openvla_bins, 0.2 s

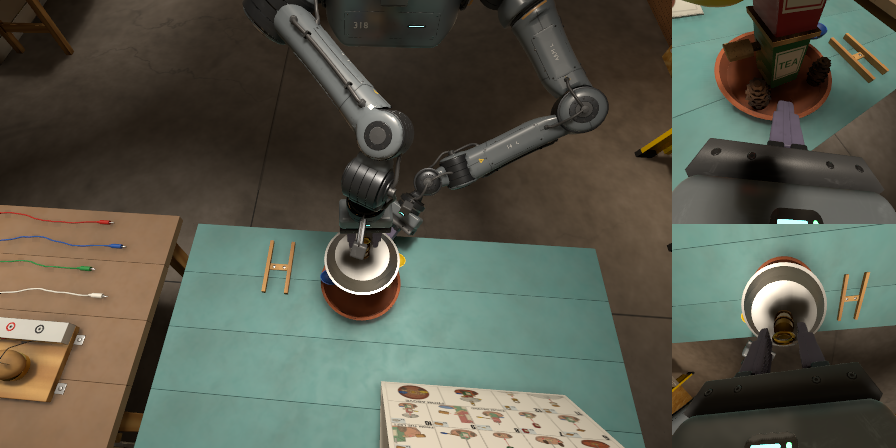R 57 32 807, 3 48 88, -100 2 2, 37. L 118 61 1041, -55 81 21, -73 -59 34, 0. Base. Camera 995, -3 -48 -88

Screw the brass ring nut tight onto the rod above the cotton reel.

128 128 128 126 87 53 1 128 128 128 128 128 128 0 128 128 128
